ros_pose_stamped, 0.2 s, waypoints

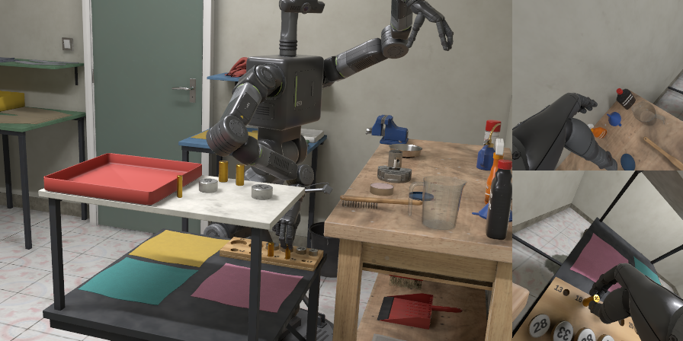R 256 -383 69, 1 -3 -100, 19 -98 3, 8, tips 15 34 124, 24 56 125, 6 59 126, -10 43 56, -22 42 51. L 504 -10 680, 0 0 -100, -100 0 0, 96, tips 15 12 123, 21 -106 124, 4 -106 125, -13 -107 122, -28 -104 102. Base. Camera 1168 -1948 767, -54 81 -25, 83 56 3
right_pose: {position: {x: 0.2564, y: -0.3828, z: 0.0691}, orientation: {x: 0.995, y: 0.094, z: 0.001, w: 0.017}}
right_gripper: {position: 0.0082}
right_thumb: {thumb_x: 0.0149, thumb_y: 0.0339, thumb_z: 0.1240}
right_index: {index_x: 0.0238, index_y: 0.0555, index_z: 0.1255}
right_middle: {middle_x: 0.0059, middle_y: 0.0586, middle_z: 0.1255}
right_ring: {ring_x: -0.0101, ring_y: 0.0428, ring_z: 0.0557}
right_little: {little_x: -0.0218, little_y: 0.0416, little_z: 0.0510}
left_pose: {position: {x: 0.5044, y: -0.0103, z: 0.6798}, orientation: {x: 0.707, y: -0.707, z: -0.003, w: 0.000}}
left_gripper: {position: 0.0960}
left_thumb: {thumb_x: 0.0150, thumb_y: 0.0120, thumb_z: 0.1231}
left_index: {index_x: 0.0211, index_y: -0.1057, index_z: 0.1242}
left_middle: {middle_x: 0.0040, middle_y: -0.1062, middle_z: 0.1253}
left_ring: {ring_x: -0.0125, ring_y: -0.1069, ring_z: 0.1215}
left_little: {little_x: -0.0281, little_y: -0.1044, little_z: 0.1022}
base: {forward: 0.0000, left: 0.0000, turn_left: 0.000}

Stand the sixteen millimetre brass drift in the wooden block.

right_pose: {position: {x: 0.2565, y: -0.3828, z: 0.0694}, orientation: {x: 0.995, y: 0.094, z: 0.001, w: 0.017}}
right_gripper: {position: 0.0148}
right_thumb: {thumb_x: 0.0150, thumb_y: 0.0311, thumb_z: 0.1243}
right_index: {index_x: 0.0240, index_y: 0.0588, index_z: 0.1256}
right_middle: {middle_x: 0.0059, middle_y: 0.0630, middle_z: 0.1256}
right_ring: {ring_x: -0.0106, ring_y: 0.0422, ring_z: 0.0561}
right_little: {little_x: -0.0214, little_y: 0.0416, little_z: 0.0510}
left_pose: {position: {x: 0.5042, y: -0.0105, z: 0.6800}, orientation: {x: 0.707, y: -0.707, z: -0.001, w: 0.000}}
base: {forward: -0.0004, left: 0.0002, turn_left: 0.000}
